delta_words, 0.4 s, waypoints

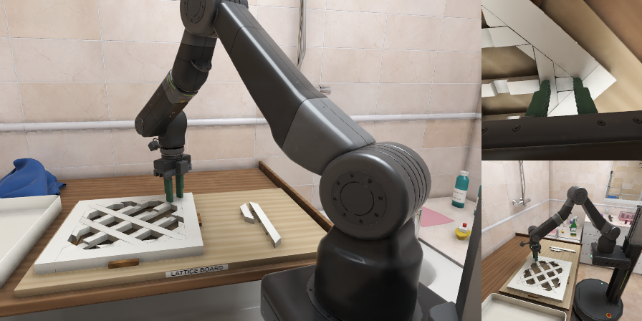R -197 345 873, 0 100 0, 53 0 85, 32. Base. Camera 1201, 0 26 97, 100 -1 0

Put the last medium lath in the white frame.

R right 44 up 21 near 25 tipnear 1 cw 6 tipright 1 B500500500
